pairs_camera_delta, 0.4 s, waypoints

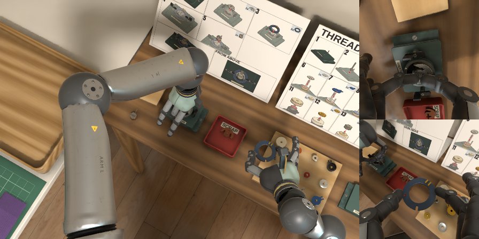R 223 86 1137, -12 -51 85, 99 -17 4, 51, tips 0 -35 145, 23 78 145, 0 34 146, -23 78 145. L 14 -32 1314, -3 35 94, 68 -68 28, 0, tips 0 11 128, 23 -82 143, 0 -7 130, -23 -87 141. Camera 1271, -1 -32 -95

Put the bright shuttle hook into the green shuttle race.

R: position x=+0 y=+0 z=+0 grip=-15 thumb thumb_x=+0 thumb_y=+11 thumb_z=-2 index index_x=+0 index_y=+0 index_z=+0 middle middle_x=+0 middle_y=-17 middle_z=-3 ring ring_x=+0 ring_y=+1 ring_z=+0 | L: position x=-1 y=+0 z=+2 rotation rx=+0.0 ry=+0.1 rz=+0.0 thumb thumb_x=+0 thumb_y=-2 thumb_z=-1 index index_x=+0 index_y=+0 index_z=+0 middle middle_x=+0 middle_y=+5 middle_z=-3 ring ring_x=+0 ring_y=+0 ring_z=+0
